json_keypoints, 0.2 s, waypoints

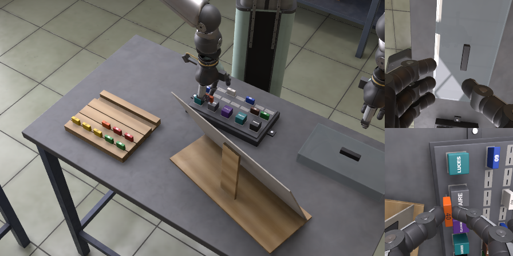R 459 -175 969, -7 2 -100, -89 46 7, 3, tips 0 -12 144, 23 79 145, 0 9 146, -23 77 145. L 587 278 1055, -6 3 -100, 89 -45 -7, 29, tips 0 24 145, 23 -23 147, 0 -23 147, -23 -23 147. Base. Camera 1553 -99 2075, -65 -8 -76, -11 99 -1
{"right": {"points": [467.8, -177.8, 1088.8, 469.6, -180.5, 968.2, 448.9, -169.8, 969.9], "thumb": [0.0, -12.3, 144.1], "index": [23.0, 78.8, 145.1], "middle": [0.0, 8.7, 145.8], "ring": [-23.0, 77.4, 144.7]}, "left": {"points": [595.0, 273.7, 1175.1, 609.5, 266.6, 1053.7, 565.4, 288.9, 1057.2], "thumb": [0.0, 24.2, 144.8], "index": [23.0, -23.0, 146.9], "middle": [0.0, -22.9, 146.9], "ring": [-23.0, -22.9, 146.9]}, "base": [0.0, 0.0, 0.000]}

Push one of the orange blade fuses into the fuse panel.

{"right": {"points": [457.9, -125.3, 1088.2, 458.4, -126.9, 967.8, 440.3, -117.6, 969.3], "thumb": [0.0, 0.7, 138.1], "index": [23.0, 78.6, 145.2], "middle": [0.0, -10.8, 135.8], "ring": [-23.0, 78.3, 144.5]}, "left": {"points": [594.9, 273.8, 1175.1, 609.6, 266.6, 1053.6, 565.3, 289.0, 1057.1], "thumb": [0.0, 24.6, 144.9], "index": [23.0, -23.3, 147.0], "middle": [0.0, -23.3, 147.0], "ring": [-23.0, -23.3, 147.0]}, "base": [0.0, 0.1, 0.000]}
